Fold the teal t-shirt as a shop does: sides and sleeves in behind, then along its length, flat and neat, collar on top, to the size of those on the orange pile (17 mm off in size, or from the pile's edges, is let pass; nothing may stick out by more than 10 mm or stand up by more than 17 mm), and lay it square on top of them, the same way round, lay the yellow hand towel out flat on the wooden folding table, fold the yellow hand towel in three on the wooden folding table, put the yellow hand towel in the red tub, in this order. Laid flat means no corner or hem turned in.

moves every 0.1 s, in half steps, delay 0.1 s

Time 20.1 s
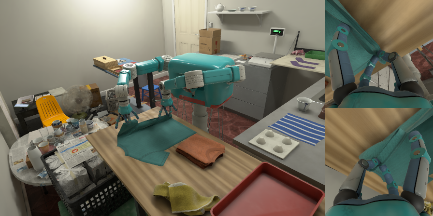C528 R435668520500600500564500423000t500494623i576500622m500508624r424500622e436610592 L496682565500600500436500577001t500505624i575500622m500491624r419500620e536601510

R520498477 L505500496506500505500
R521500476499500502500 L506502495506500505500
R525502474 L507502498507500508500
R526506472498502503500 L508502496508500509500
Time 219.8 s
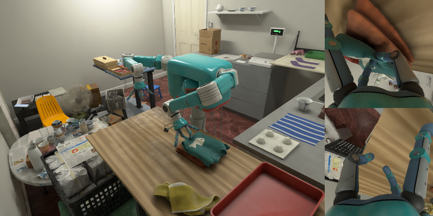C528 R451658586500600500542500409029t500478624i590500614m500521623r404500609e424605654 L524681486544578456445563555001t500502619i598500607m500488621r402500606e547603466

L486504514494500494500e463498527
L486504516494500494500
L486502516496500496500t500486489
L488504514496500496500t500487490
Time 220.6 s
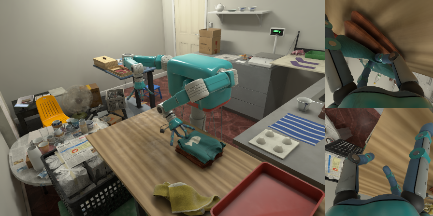C528 R451657586500600500542500409029t500478624i590500614m500521623r404500609e424605654 L518683491550570450450571550001t500497617i598500607m500484622r402500606e533602476

L498498504500500500500m500514494
Lt500487489m500514494
hold
L502498500
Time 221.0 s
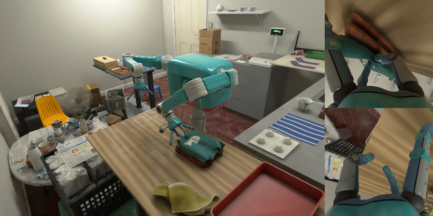C528 R451657586500600500542500409029t500478624i590500614m500521623r404500609e424605654 L518683492550570450450571550000t500496617i598500607m500483622r402500606e533602477

hold
hold
hold
L504498498
L506496496
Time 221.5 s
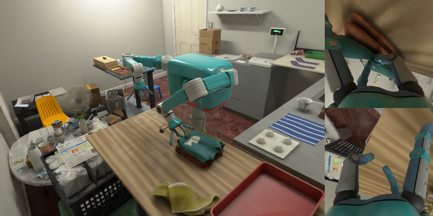C528 R451657586500600500542500409029t500478624i590500614m500521623r404500609e424605654 L518683492550570450450571550000t500496617i598500607m500483622r402500606e533602477

L508496494
L510496492
L512496490
L514496490m500515493
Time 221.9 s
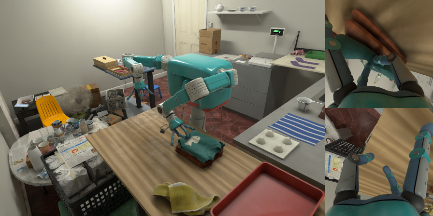C528 R451657586500600500542500409029t500478624i590500614m500521623r404500609e424605654 L519683490550570450450571550000t500493614i598500607m500482623r402500606e534601476

L514498490
L512498492
L510500492
L508500494m500515493
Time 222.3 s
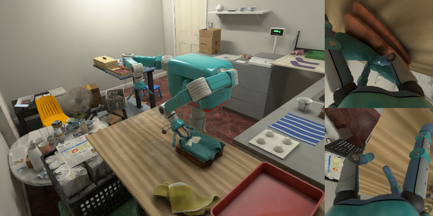C528 R451657586500600500542500409029t500478624i590500614m500521623r404500609e424605654 L522683488550570450450571550000t500491613i598500607m500482623r402500606e537601473

hold
hold
L502498500
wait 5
L500496500506500506500
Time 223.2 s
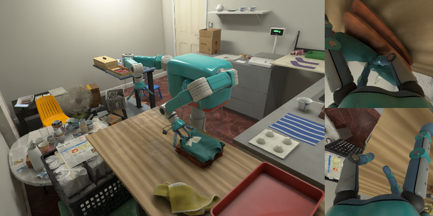C528 R451657586500600500542500409029t500478624i590500614m500521623r404500609e424605654 L523683487550570450450571550000t500491613i598500607m500481623r402500606e537601473

L500494502510500512500
L500492502514500514500
L500492504516500516500
L498490504518500518500
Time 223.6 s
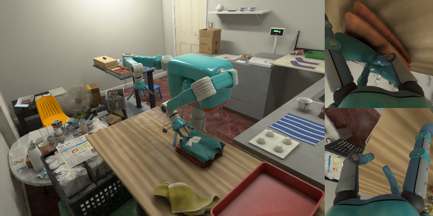C528 R451657586500600500542500409029t500478624i590500614m500521623r404500609e424605654 L522682487544578456445562556000t500491613i598500607m500481623r402500606e541599470

L498490504518500520500
L500492504518500520500
L500492504518500518500
L498492502514500514500
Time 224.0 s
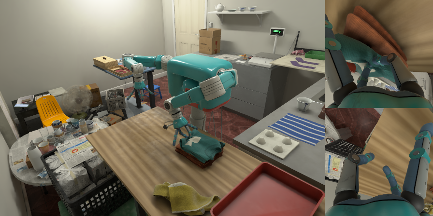C528 R451657586500600500542500409029t500478624i590500614m500521623r404500609e424605654 L521681489531590469437544564000t500491613i598500607m500481623r402500606e552596464

L498492502510500512500
L500494502506500508500
hold
hold
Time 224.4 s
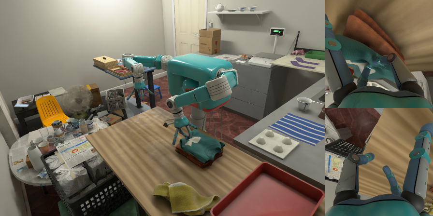C528 R451657586500600500542500409029t500478624i590500614m500521623r404500609e424605654 L521680489526593473435537566000t500491613i598500607m500481623r402500606e556595462

Lt500505505m500498499
Lt500514505m500492499
Lm500492499
Lt500513503m500491500
Lt500517505
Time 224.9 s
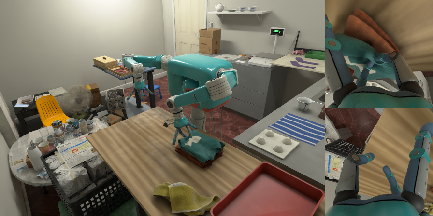C528 R451657586500600500542500409029t500478624i590500614m500521623r404500609e424605654 L521680489526593474434537566014t500503617i598500607m500475622r402500606e556595462

Lt500518505
Lt500519504
Lt500513502
hold
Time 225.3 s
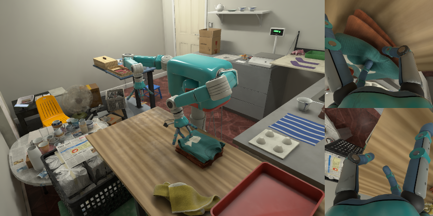C528 R451657586500600500542500409029t500478624i590500614m500521623r404500609e424605654 L521680489526593473434537566036t500521622i598500607m500471623r402500606e556595462

hold
hold
L502484502504500504500
L504468502510500508500
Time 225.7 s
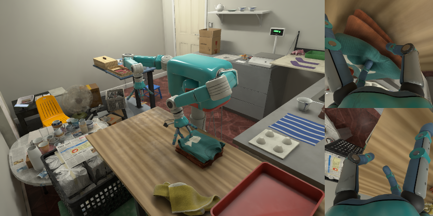C528 R451657586500600500542500409029t500478624i590500614m500521623r404500609e424605654 L521680489526593473434537566044t500528623i598500607m500471623r402500606e556595462

L504456500512500512500
L506450498514500514500
L506446496516504514500
L510442492518508516500
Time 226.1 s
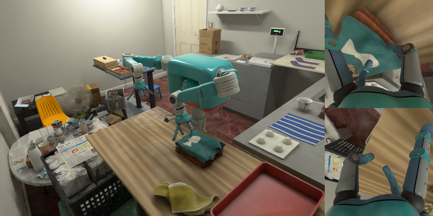C528 R451657586500600500542500409029t500478624i590500614m500521623r404500609e424605654 L521671489517597483432524569044t500528623i598500607m500470623r402500606e569589459

L512440486518510516500e578472494
L516442480518510516500
L517444476518512516500
L521446472518512514500
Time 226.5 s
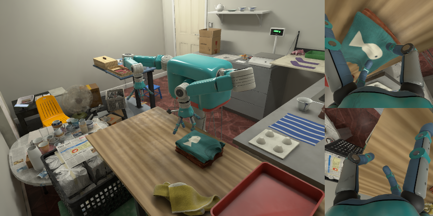C528 R451657586500600500542500409029t500478624i590500614m500521623r404500609e424605654 L523660486506600494435508575044t500528623i598500607m500470623r402500606e583585458

L521450468518510514500
L521456468516508512500
L519464472512508510500
L515472476510506508500
